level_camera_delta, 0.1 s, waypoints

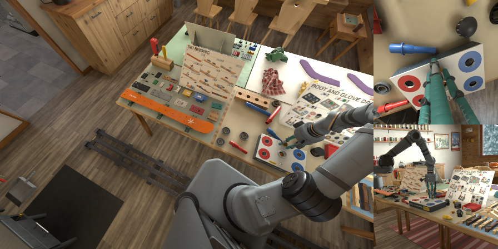R 602 758 234, 0 100 0, 100 0 -7, 35. Base. Camera 826, 0 90 43, 100 0 0

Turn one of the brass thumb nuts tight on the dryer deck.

R500500500500424500500 B500500500
